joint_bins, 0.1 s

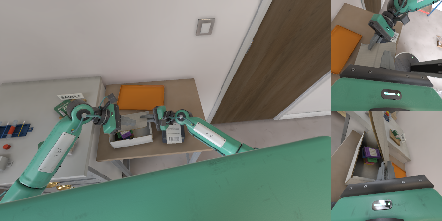R joints 12 23 -42 94 -100 33 -116, 525 18 154, 35 87 -34, 64 4 77, 5. L joints 16 30 -33 117 -114 76 -42, 458 62 248, 4 -70 -71, -100 -6 0, 0. Torso joints 880. Base. Head -11 57. Camera 122 -13 837, 53 -11 -84, -20 -98 0

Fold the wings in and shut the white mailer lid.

128 128 128 128 128 128 128 0 122 130 128 131 124 122 126 0 128 128 128 128 128 128
